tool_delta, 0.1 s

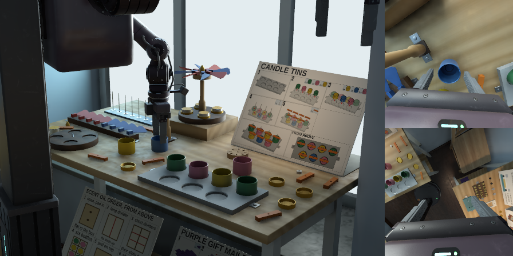R 279 170 1083, 0 100 0, 48 0 -88, 110. L -108 616 1813, 0 100 0, 31 0 -95, 74. Base. Camera 665, 0 31 95, 100 0 0

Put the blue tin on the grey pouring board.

R500500500 L500501517500500500500 B500500500
